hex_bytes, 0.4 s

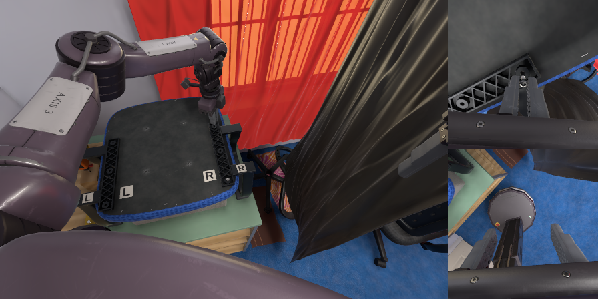R 286 240 119, 0 100 1, 89 1 -45, 69. L -39 563 529, 5 100 -2, 38 0 92, 10. Base. Head 17 55. Camera 847, 0 82 57, 100 0 0

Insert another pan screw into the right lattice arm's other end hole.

7FB7FD7FE8008008005E48007F48C6800800800F06800800800800800
